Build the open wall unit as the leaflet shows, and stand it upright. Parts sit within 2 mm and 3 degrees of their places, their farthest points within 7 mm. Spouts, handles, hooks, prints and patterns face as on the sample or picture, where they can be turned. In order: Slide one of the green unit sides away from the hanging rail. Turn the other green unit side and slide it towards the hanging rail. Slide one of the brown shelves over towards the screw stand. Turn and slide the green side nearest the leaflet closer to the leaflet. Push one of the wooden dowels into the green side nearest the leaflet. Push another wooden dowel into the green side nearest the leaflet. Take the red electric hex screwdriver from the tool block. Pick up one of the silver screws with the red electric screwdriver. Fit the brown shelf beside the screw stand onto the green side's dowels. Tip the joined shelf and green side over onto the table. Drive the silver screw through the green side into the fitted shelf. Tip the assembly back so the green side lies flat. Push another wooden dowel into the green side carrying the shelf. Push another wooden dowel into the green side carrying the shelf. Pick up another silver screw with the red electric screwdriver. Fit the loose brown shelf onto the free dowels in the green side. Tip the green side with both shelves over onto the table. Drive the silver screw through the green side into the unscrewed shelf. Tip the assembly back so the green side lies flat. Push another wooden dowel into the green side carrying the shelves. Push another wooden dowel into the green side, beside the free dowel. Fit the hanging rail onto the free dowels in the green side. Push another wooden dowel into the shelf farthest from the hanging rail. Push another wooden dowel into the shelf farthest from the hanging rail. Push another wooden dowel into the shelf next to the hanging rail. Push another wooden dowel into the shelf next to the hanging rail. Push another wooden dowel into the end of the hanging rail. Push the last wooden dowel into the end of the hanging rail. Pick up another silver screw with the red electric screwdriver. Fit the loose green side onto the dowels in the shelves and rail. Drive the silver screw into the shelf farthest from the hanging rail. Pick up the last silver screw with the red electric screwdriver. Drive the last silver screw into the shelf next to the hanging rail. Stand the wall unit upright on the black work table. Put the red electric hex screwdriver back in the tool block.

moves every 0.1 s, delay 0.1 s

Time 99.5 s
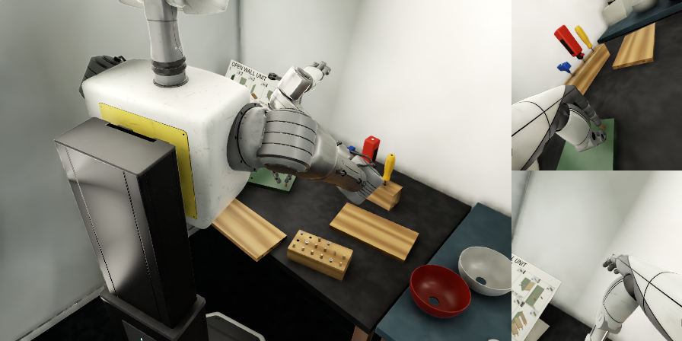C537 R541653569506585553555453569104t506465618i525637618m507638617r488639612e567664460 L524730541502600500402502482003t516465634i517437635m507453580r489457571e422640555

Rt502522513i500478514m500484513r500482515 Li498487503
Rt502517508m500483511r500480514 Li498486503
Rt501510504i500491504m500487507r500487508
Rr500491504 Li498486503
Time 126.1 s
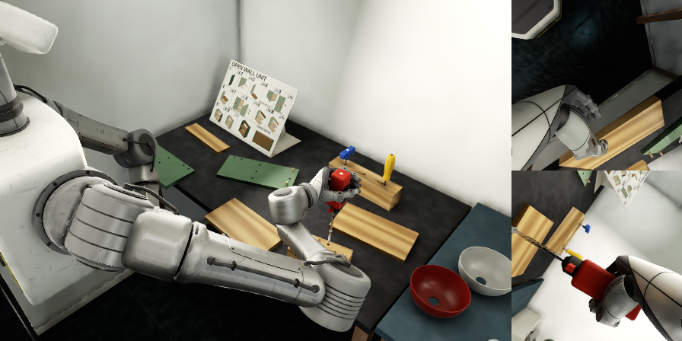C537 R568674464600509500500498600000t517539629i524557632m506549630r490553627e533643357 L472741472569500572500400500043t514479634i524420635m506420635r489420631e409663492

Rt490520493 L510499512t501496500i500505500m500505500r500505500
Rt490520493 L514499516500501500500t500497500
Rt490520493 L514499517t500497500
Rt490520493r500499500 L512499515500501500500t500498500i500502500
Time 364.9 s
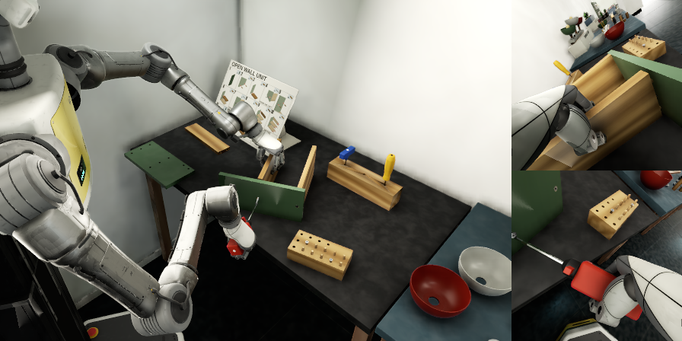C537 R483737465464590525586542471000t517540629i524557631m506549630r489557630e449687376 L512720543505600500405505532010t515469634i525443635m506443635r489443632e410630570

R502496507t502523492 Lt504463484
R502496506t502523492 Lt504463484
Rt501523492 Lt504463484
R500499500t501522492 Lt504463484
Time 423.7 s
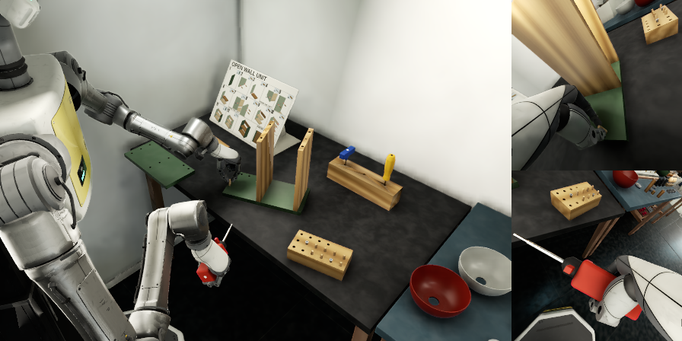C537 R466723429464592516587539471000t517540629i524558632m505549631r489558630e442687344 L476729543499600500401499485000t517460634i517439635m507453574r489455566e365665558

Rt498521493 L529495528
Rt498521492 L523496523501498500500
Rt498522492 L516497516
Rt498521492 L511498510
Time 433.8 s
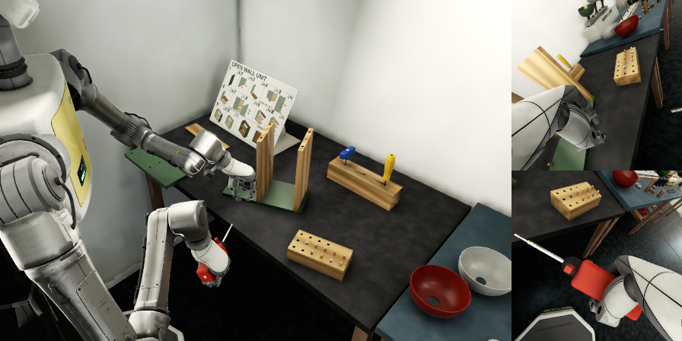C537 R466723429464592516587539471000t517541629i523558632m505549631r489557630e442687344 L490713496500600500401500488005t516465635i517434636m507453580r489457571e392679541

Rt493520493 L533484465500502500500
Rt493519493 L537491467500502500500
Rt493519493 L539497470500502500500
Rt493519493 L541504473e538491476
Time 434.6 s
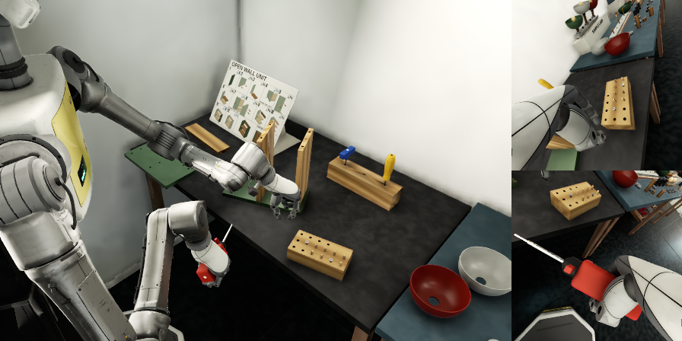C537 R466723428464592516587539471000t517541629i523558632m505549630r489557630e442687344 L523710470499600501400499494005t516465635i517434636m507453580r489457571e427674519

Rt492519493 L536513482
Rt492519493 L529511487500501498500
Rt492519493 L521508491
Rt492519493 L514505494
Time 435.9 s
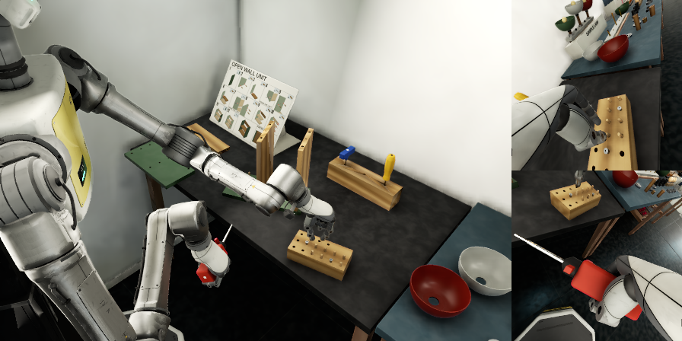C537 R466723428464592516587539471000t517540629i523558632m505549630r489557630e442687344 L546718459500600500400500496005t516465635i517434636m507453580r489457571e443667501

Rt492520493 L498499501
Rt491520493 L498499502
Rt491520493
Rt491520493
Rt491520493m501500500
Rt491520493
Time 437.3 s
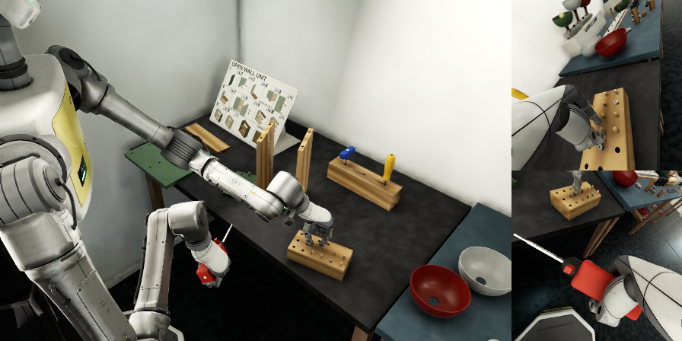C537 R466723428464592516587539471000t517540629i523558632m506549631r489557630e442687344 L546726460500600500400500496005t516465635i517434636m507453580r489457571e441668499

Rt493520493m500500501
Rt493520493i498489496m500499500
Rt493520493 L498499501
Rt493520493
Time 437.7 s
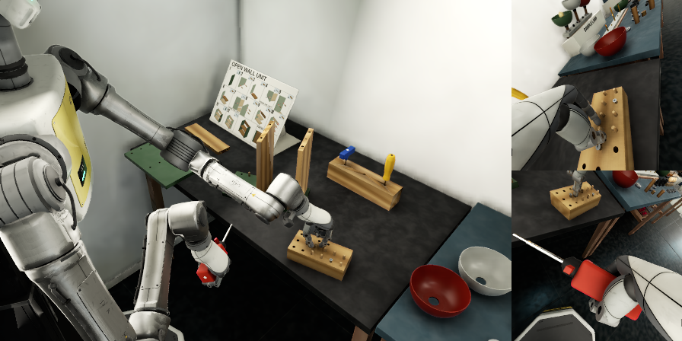C537 R466723428464592516587539471000t517540629i524558632m506550631r489557630e442687344 L546727460500600500400500496005t516465635i517434636m507453580r489457571e441669499

Rt493520493i499488496
Rt493520493 L499499500500501500500t501496500i500504500
Rt493520493 Lt500496499i500503499
Rt493520493i497489496 Lt501494498i501506498m500500497r500500498
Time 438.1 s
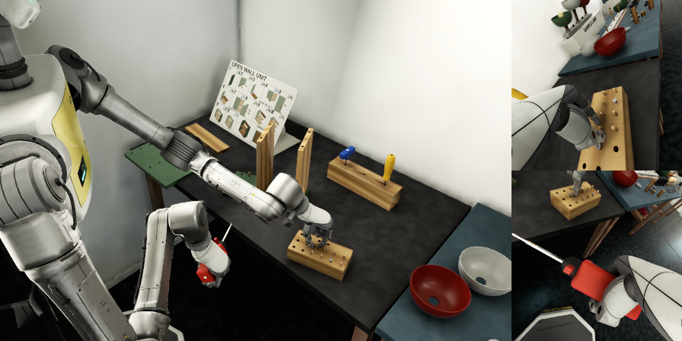C537 R466723428464592516587539471000t517540629i525558632m506549631r489557630e442687344 L546727460500600500400500497002t516463635i517436636m507453580r489457571e441669499

Rt493520493 L499500500t501495499i501505499r500500497
Rt493520493i498488495 Lm500500496r500500497
Rt493520493i498487495 Lm500500497r500500497
Rt493520493 Lt500496499m500500497r500499497
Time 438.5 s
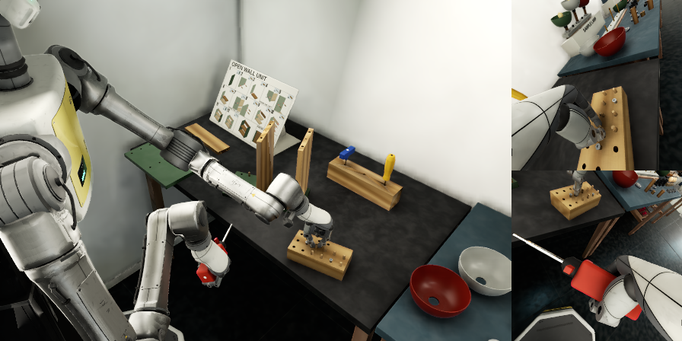C537 R466723428464592516587539471000t517540629i525558632m506549631r489558630e442687344 L546727460500600500400500497000t517460634i518439635m507453576r489457568e441669499

Rt493520493i498489496 Li500503499
Rt493520493i499488495 L499499501t500496499
Rt493520493 L499497501
Rt493520493i498489496 L498495501e502497504
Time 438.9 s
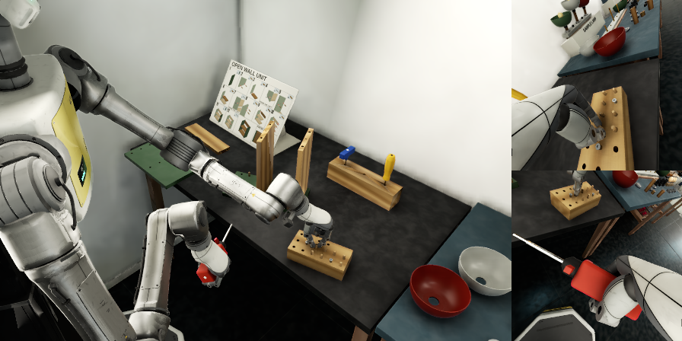C537 R466723428464592516587539471000t517540629i524557631m506549631r489557630e442687344 L546727460500600500400500497000t517460634i517439635m507453574r489456566e441669499

Rt493520493i498490497 L498493500
Rt493520493 L499493500
Rt493520493i499488496
Rt493520493 L499498501
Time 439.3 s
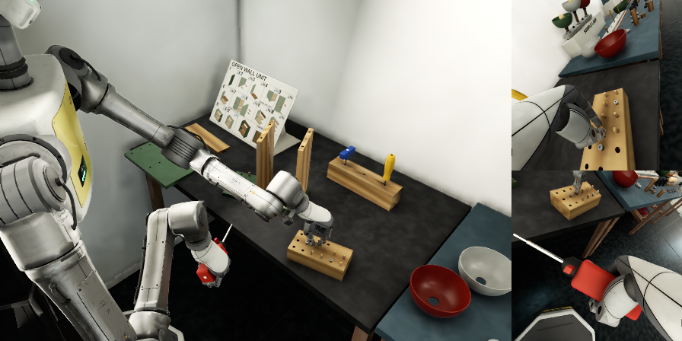C537 R466723428464592516587539471000t517540629i524558632m506549631r489557630e442687344 L546725460500600500400500497000t517460634i517439635m507453574r489456566e442668500

Rt493520493
Rt493520493i497489496
Rt493520493 L498495500
Rt493520493i498488495 L498487500
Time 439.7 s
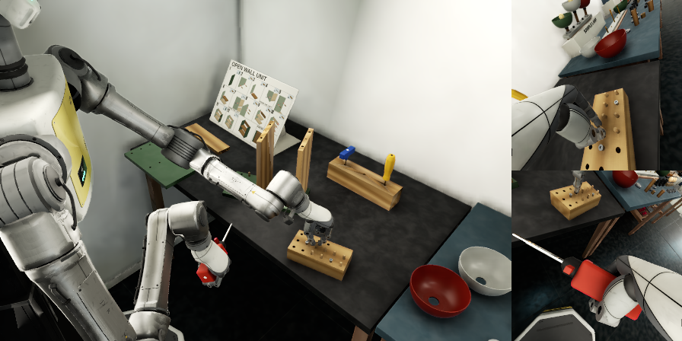C537 R466723428464592516587539471000t517540629i524558632m506549631r489557630e442687344 L546725460500600500400500497000t517460634i517439635m507453574r489456566e442668501

Rt493520493i498487495 L495481503
Rt493520493 L487480510500500499500
Rt493520493i498489496 L477487517499499499500
Rt493520493i499487495 L467501524
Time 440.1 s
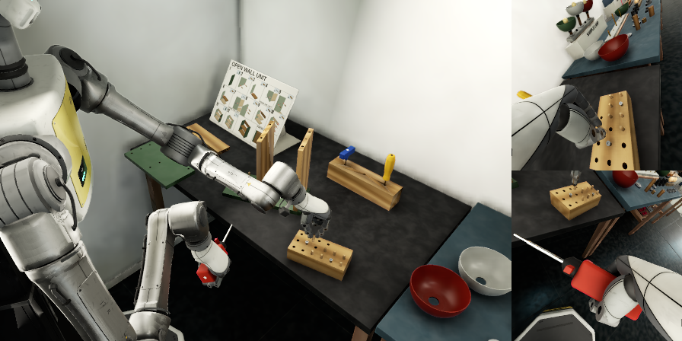C537 R466723428464592516587540471000t517540629i523558632m506549631r489557630e442687344 L542717463501600500400501497000t517460634i517439635m507453574r489456566e440668505

Rt493520493 L461513529500498501500
Rt493520493i498488496 L459517530e465516530
Rt493520493i498489496 L459517530500498500500e463513530
Rt493520493 L458516529500498500500
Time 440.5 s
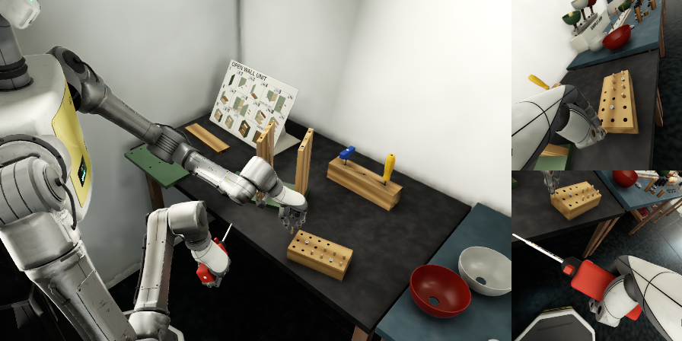C537 R466723428464592516587540471000t517540629i524558632m506549631r489557630e442687344 L526723474501600500400501494000t517460634i517439635m507453574r489456566e426676517

Rt493520493i498487495 L456514527500498501500
Rt493520493i498488496 L455512525500498501500
Rt493520493 L454511525500498501500
Rt493520493i498488495 L453509524500498501500
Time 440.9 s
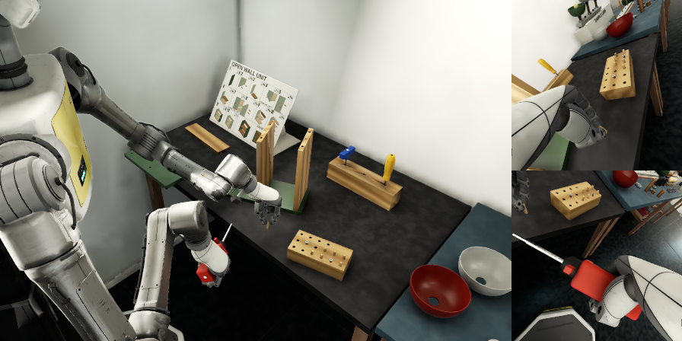C537 R466723428464592516587540471000t517540629i525558632m506549631r489557630e442687343 L504729487501600499400501490000t517460634i517439635m507453574r489456566e402682530

Rt493520493 L456507527500498500500
Rt493520493 L463505534500498500500e462494525
Rt493520493i498489496 L471502541501498501500e469488529
Rt493520493 L479500546500498501500e475484529
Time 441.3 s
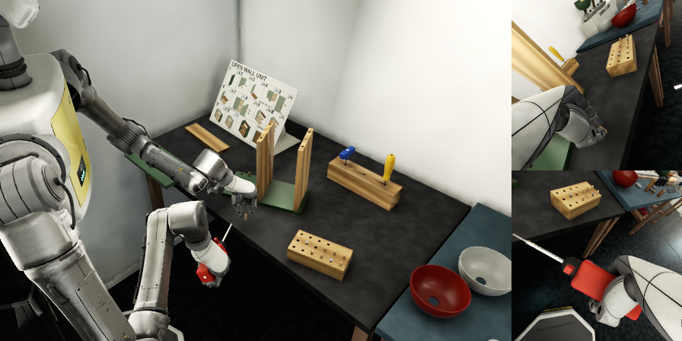C537 R466723428464592516587539471000t517540629i524557631m506549631r489557630e442687344 L489731499501600500401501488000t517460634i517439635m507453574r489456566e387682538

Rt493520493 L486498549500498500500e479481528
Rt493520493 L492496551
Rt493520493 L496496551500499500500
Rt493520493 L498496551500499501500
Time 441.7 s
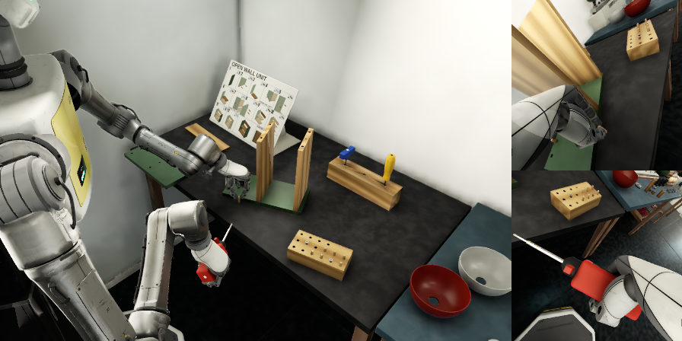C537 R466723429464592516587539471000t517540629i524557631m506549631r489557630e442687344 L483731521501600500401501486000t517460634i517439635m507453574r489456566e377674550

Rt493520493 L500495552
Rt493520493 L501494552501499500500
Rt493520493 L500495548
Rt493520493 L500495541500499499500
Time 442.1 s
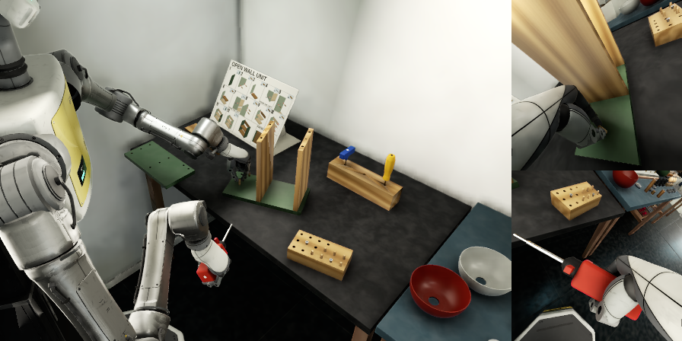C537 R466723429464592516587539471000t517540629i524557632m506549631r489557630e442687344 L483729544500600500401500484000t517460634i517439635m507453574r489456566e373664560

Rt493520493 L501495533e501483512
Rt493520493 L500496524501499500500e503487509
Rt493520493 L500497517
Rt493520493 L499499511
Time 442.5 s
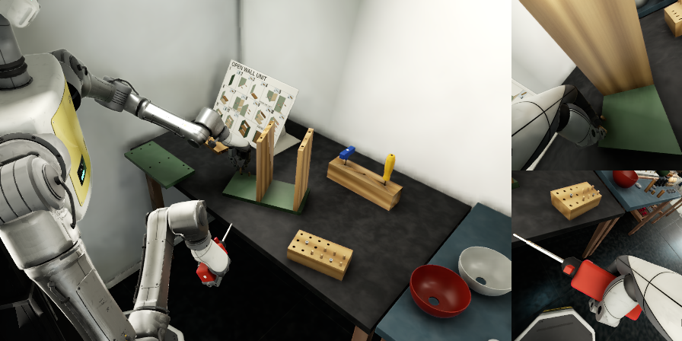C537 R466723429464592516587539471000t517540629i524557632m506549631r489557630e442687344 L483728559500600500401500483000t517460634i517439635m507453574r489456566e373656566

Rt493520493 L499498507
Rt493520493
Rt493520493
Rt493520493
Rt493520493
Rt493520493
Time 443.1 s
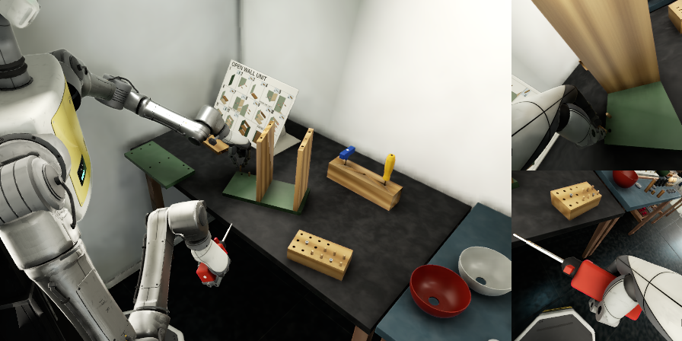C537 R466723429464592516587539471000t517540629i524557632m506549631r489557630e442687344 L483728561500600500401500483000t517460634i517439635m507453574r489456566e373655566

Rt493520493r500498499
Rt493520493 L500499498
Rt493520493 L500499497
Rt493520493r500499500
Rt493520493
Rt493520493
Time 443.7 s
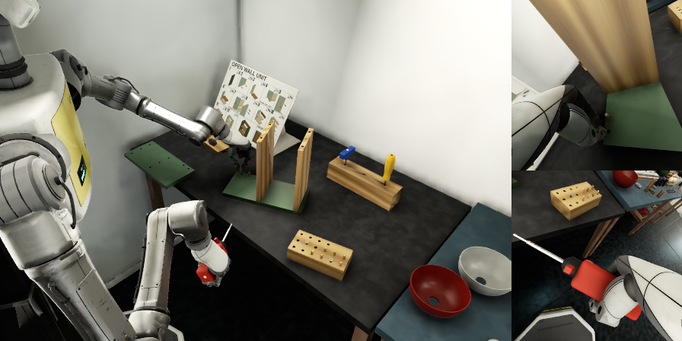C537 R466723429464592516587539471000t517540629i524557632m506549631r489557630e442687344 L483728560500600500401500483000t517460634i517439635m507453574r489456566e373655566

Rt493520493
Rt493520493 L500500499500500498500
Rt493520493 L500502500500500496500
Rt493520493 L500503500500500496500
Rt493520493 L500501499500500497500
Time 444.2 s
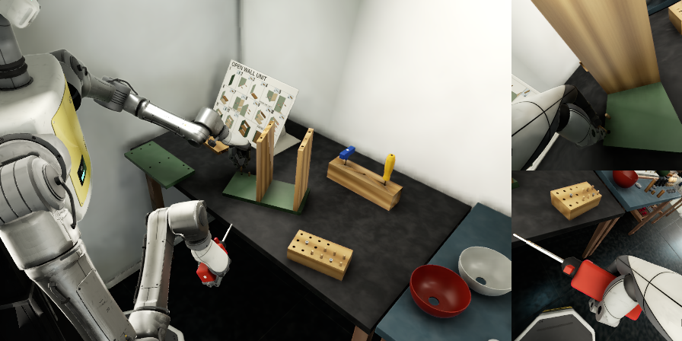C537 R466723429464592516587539471000t517540629i524557632m506549631r489557630e442687344 L484729561504600500402504483000t517460634i517439635m507453574r489456566e372656565

Rt493520493 L500500499
Rt493520493 L500500499500500499500
Rt493520493 L499499499
Rt493520493
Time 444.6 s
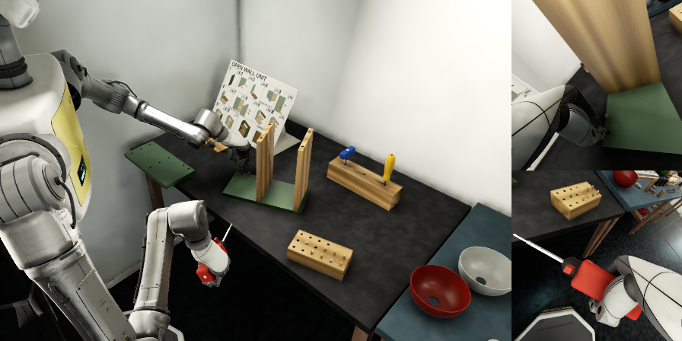C537 R466723429464592516587539471000t517540629i524557632m506549631r489557630e442687344 L484729561506600500402506483000t517460634i517439635m507453574r489456566e371658564

Rt493520493
Rt493520493
Rt493520493 L499499498t500496499i501504499m500500499
Rt493520493 L498499496501500500500t500496499
Rt493520493 L498500496t499496499
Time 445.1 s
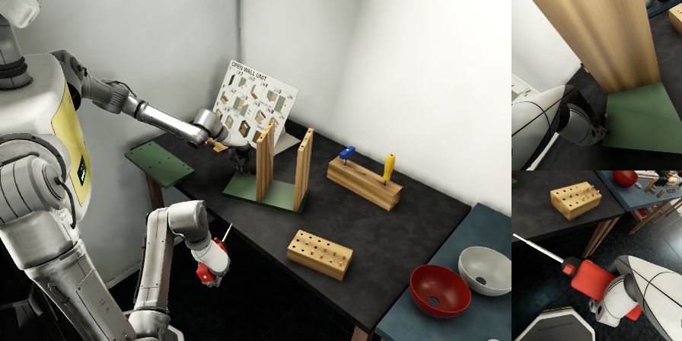C537 R466723429464592516587539471000t517540629i524557632m506549631r489557630e442687344 L484729560506600500402506483000t517460634i518439635m507453574r489456566e371658564

Rt493520493 L499500497t499496499
Rt493520493 L500501498
Rt493520493 L500502499
Rt493520493 L500502500
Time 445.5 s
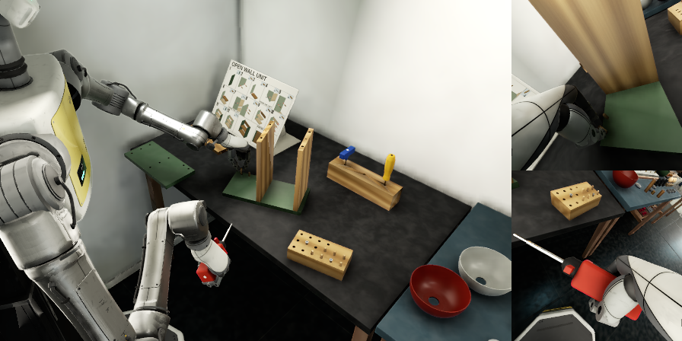C537 R466723429464592516587539471000t517540629i524557632m506549631r489557630e442687344 L484730560506600501402506483000t517460634i518440635m507453574r489456566e371659563

Rt493520493 L500503500
Rt493520493 L500503499
Rt493520493 L499501499
Rt493520493
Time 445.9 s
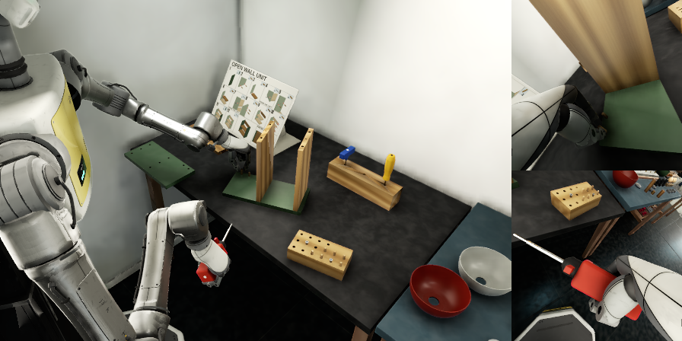C537 R466723429464592516587539471000t517540629i524557632m506549631r489557630e442687344 L484732560506600501402506483000t517460634i518439635m507453574r489456566e371660563

Rt493520493
Rt493520493
Rt493520493 Lt500498499i500502499
Rt493520493 Lt500499500i500501500
Rt493520493 Lt500501500i500499500
Rt493520493
Rt493520493 Lt500501500i500499500
Rt493520493 Lt500502500i500499500
Rt493520493 Lt499504500i499496500
Rt493520493
Rt493520493 Lm500500502r500500501
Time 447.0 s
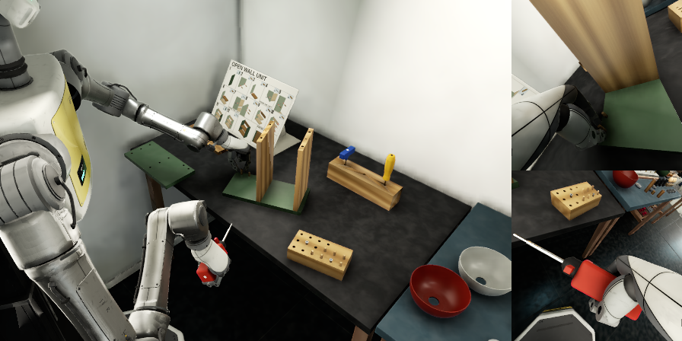C537 R466723429464592516587539471000t517540629i524557632m506549631r489557630e442687344 L484732560506600501402506483003t516464634i517436635m507453574r489456566e371660563

Rt493520493 Lr500501503
Rt493520493 L499496499m500500502r500501504
Rt493520493 L499489499m500500502r500501504
Rt493520493 L497485498500500501500m500500502
Rt493520493 L493488497500500503500m500500502
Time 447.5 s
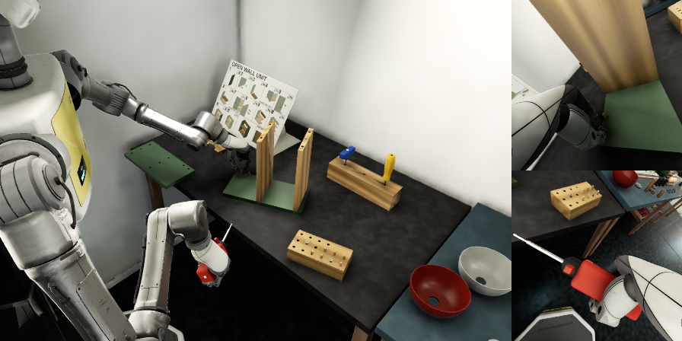C537 R466723429464592516587539471000t517540629i524557632m506549631r489557630e442687344 L484729560506600501402506483005t516465634i517434636m507453576r489457570e370658564

Rt493520493 L490493496500500505500m500500502
Rt493520493 L492497497m500500502
Rt493520493 L496499499500500502500m500500502
Rt493520493
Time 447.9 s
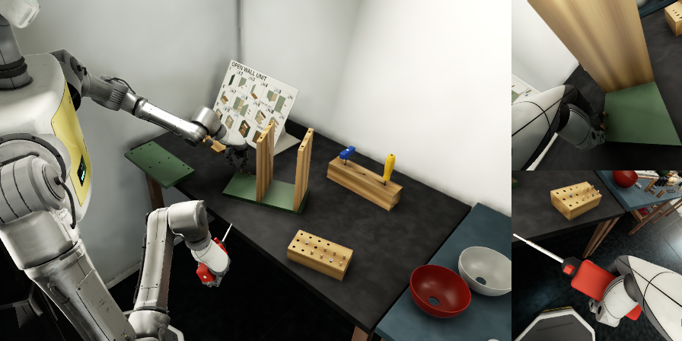C537 R466723429464592516587539471000t517540629i524557632m506549631r489557630e442687344 L481727559501600501401501483005t516465634i517434636m507453579r489457571e370655566

Rt493520493 L499499499
Rt493520493
Rt493520493
Rt493520493
Rt493520493 L500501498499500500500
Rt493520493 L500504498
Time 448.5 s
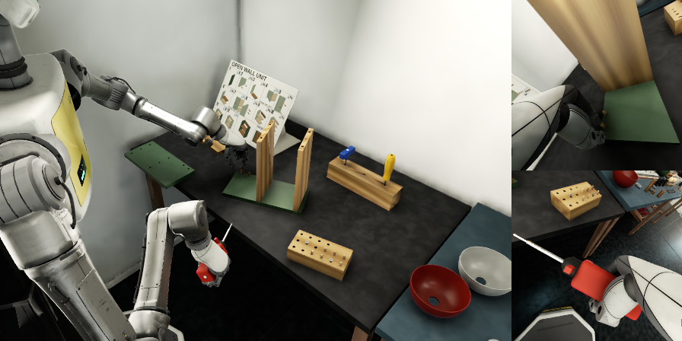C537 R466723429464592516587539471000t517540629i524557632m506549631r489557630e442687344 L480727559500600500401500483005t516465634i517434636m507453580r489457571e370655566

Rt493520493 L499507499
Rt493520493 L499510499
Rt493520493 L499513499
Rt493520493 L498513499
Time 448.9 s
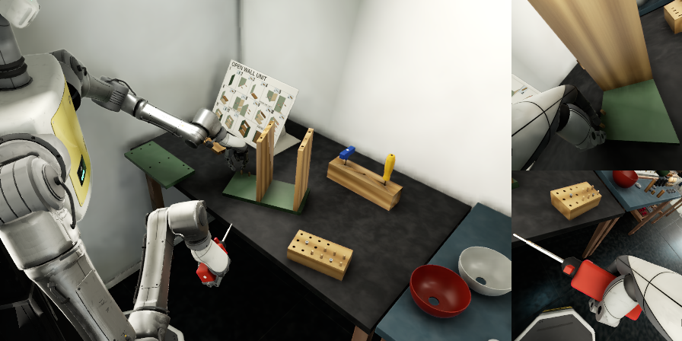C537 R466723429464592516587539471000t517540629i524557632m506549631r489557630e442687344 L481730559500600499401500483005t516465634i517435635m507453580r489457571e370657565

Rt493520493 Li499497501
Rt493520493 Li499496501
Rt493520493 Li499495502
Rt493520493
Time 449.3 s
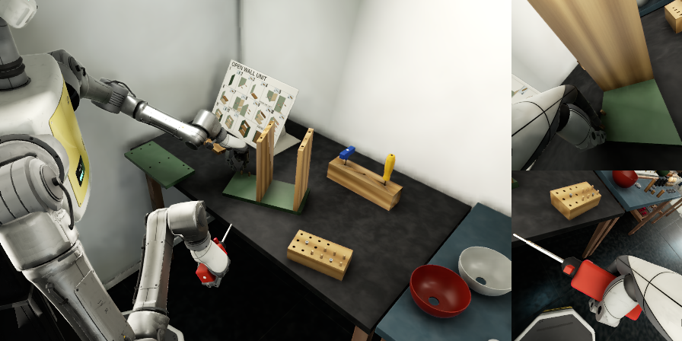C537 R466723428464592516587539471000t517540629i524557632m506549631r489557630e442687344 L481730559502600500401502483004t516465634i517437634m507453580r489457571e371658564

Rt493520493 Li499493502
Rt493520493 L495510498i499492502
Rt493520493 L496506499
Rt493520493 L497500499i499492503
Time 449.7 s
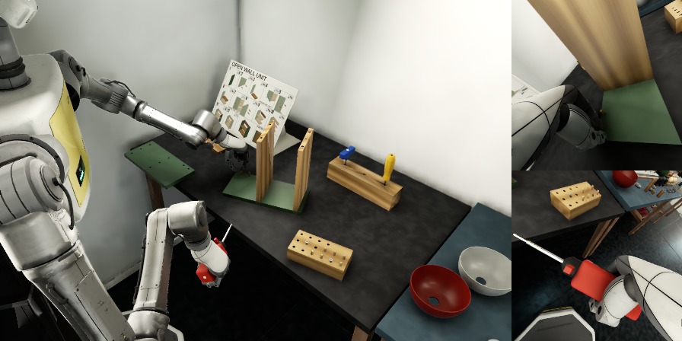C537 R466723428464592516587539471000t517540629i524557632m506549631r489557630e442687344 L481730559502600500401502483004t516465634i517436634m507453580r489457571e370658564

Rt493520493 L497492499
Rt493520493 L498485499
Rt493520493 L499483499i500502499
Rt493520493 L499488499i500504498
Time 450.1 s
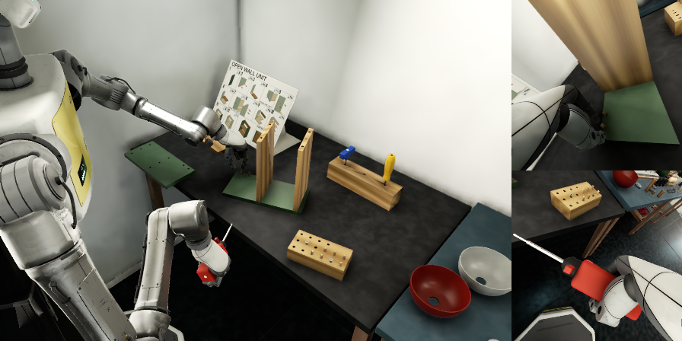C537 R466723429464592516587539471000t517540629i524557632m506549631r489557630e442687344 L480727559500600499401500483008t516465634i516429637m507453580r489457571e370655566

Rt493520493 L499494499i500504499
Rt493520493
Rt493520493 Li500501500
Rt493520493
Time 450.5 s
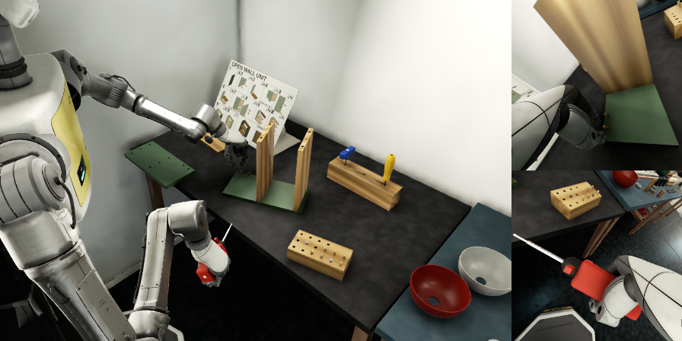C537 R466723429464592516587539471000t517540629i524557632m506549631r489557630e442687344 L480725559500600499401500483006t516465634i517433636m507453580r489457571e370654567

Rt493520493 Lt500501500i500499500
Rt493520493 Lt499508502i500489502m499499506r500500503
Rt493520493 Lt496523502i500476502m498491531r500501520
Rt493520493 Lt494535500i503465500m498463549r498478550
Rt493520493 Lt495534497i506468498m497439543r496441554
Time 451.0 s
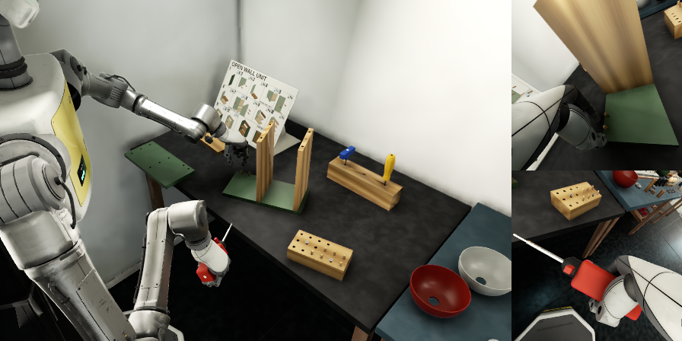C537 R466723429464592516587539471000t517540629i524557632m506549631r489557630e442687344 L480725559500600499401500483022t514475636i517422638m506452592r489458578e370654567

Rt493520493 Lt497523496i506480497m501447520r499439534
Rt493520493 Li505491498m502475503r502457508
Rt493520493 Lm502491500r502481499
Rt493520493 Lt500501500r501491499
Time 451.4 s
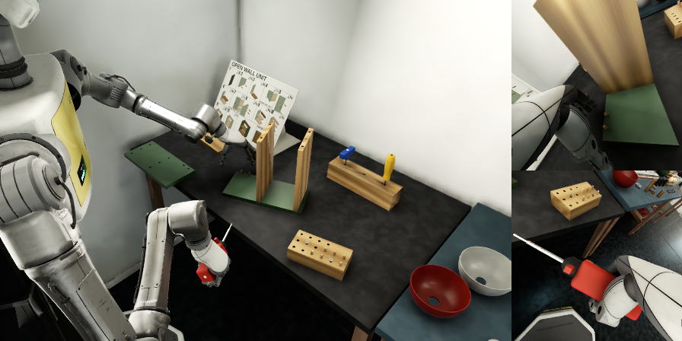C537 R466723429464592516587539471000t517540629i524557632m506549631r489557630e442687344 L480725559500600499401500483103t509509633i523389635m506391635r488396632e370654567

Rt493520493
Rt493520493
Rt493520493 Lr500499500
Rt493520493 Le498514491
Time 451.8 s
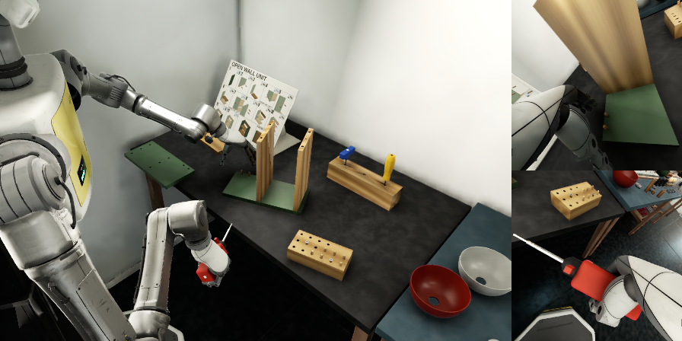C537 R466723429464592516587539471000t517540629i524557632m506549631r489557630e442687344 L480725559500600499401500483104t509510633i525388635m506388635r488387631e370654567

Rt493520493 Le495527482
Rt493520493 L499499498e495531477
Rt493520493 Le497531475
Rt493520493 Le499527476
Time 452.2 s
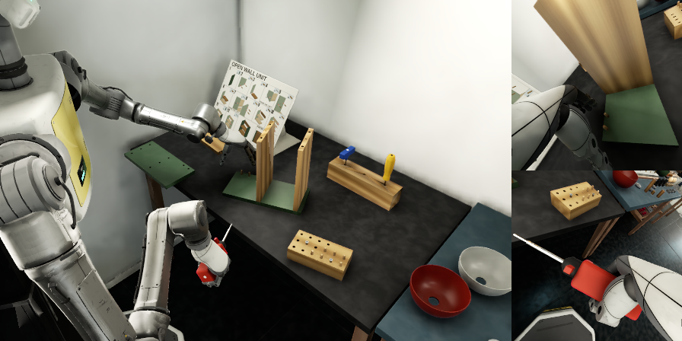C537 R466723429464592516587539471000t517540629i524557631m506549631r489557630e442687344 L480725559500600499401500483104t509510633i525388635m506388635r488387631e368663561

Rt493520493
Rt493520493
Rt493520493
Rt493520493
Rt493520493
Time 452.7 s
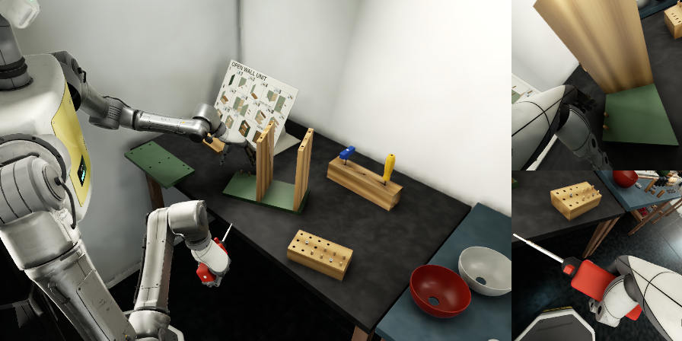C537 R466723429464592516587539471000t517540629i524557632m506549631r489557630e442687344 L480725559500600499401500483104t509510633i525388635m506388635r488387631e367669555

Rt493521493 L498498502t501495501i500505501m500502500r500503500
Rt493521493 L494499509500498500500t501492501i500508501m500506500r500506500
Rt493521493 L489500518500495500500t502490500i500510500m500509500r500509500
Rt493521492i499489496 L484500527500493500500t502490500i500509500m500510500r500510500
Rt493521492 L480500534500492501500t501497500i500503500m500505500r500510500
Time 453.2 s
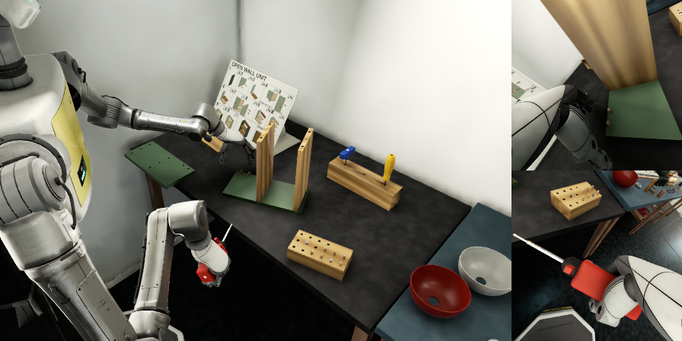C537 R466723429464592516587539471000t517540629i524557632m506549631r489557630e442687344 L478725563500600499402500480090t510502634i524397636m506394635r489393631e365668555

Rt493521493i498490497 L477501539500490501500t501497500i500503500m500505500r500505500
Rt493520493i498491497 L476500542501489501500i501500500m501500500r500503500
Rt493520493i498489497 L474500544501489501500t500495500i500501500m501500500
Rt493521493i499488496 L475500544501489500500t500499500i500501500m500502500
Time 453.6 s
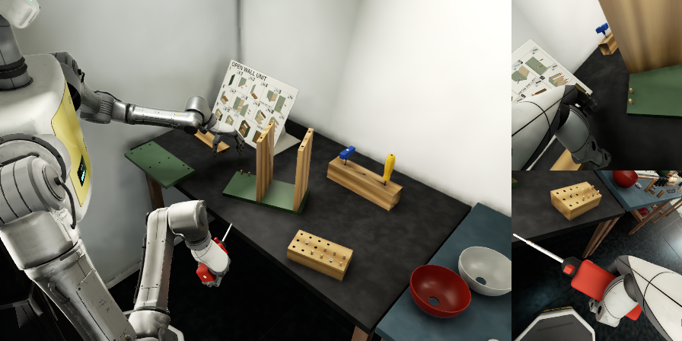C537 R466723429464592516587539471000t517540629i524558632m506549631r489557630e442687344 L467726582499600499407498464078t511495634i525401636m507400635r489402631e357664558

Rt493520493 L475501543501490500500t500498500i500501500m500501500
Rt493521493 L474501543501490500500t500496500i500502500m500502500
Rt493521493i497489496 L475500543501489500500t500501500i500501500m500502500
Rt493521493 L476500542501489500500
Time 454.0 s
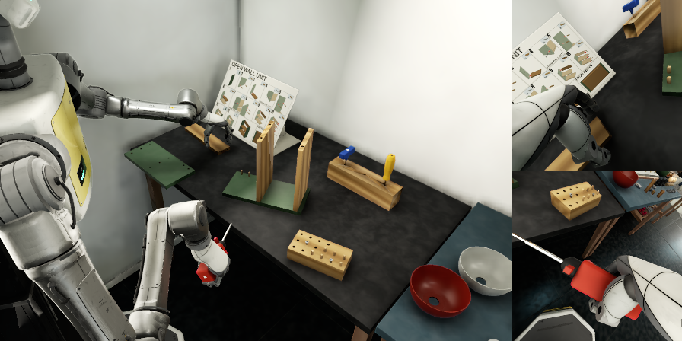C537 R466723429464592516587539471000t517540629i526559633m506549631r489557630e442687344 L457727599499600499413498451074t511493634i525403636m507401635r489403631e353661559

Rt493521492i497488495 L477501539501490499500
Rt493521492i498487495 L480500534501492499500
Rt493521492 L484499526501494500500
Rt493520493 L489499518501495500500
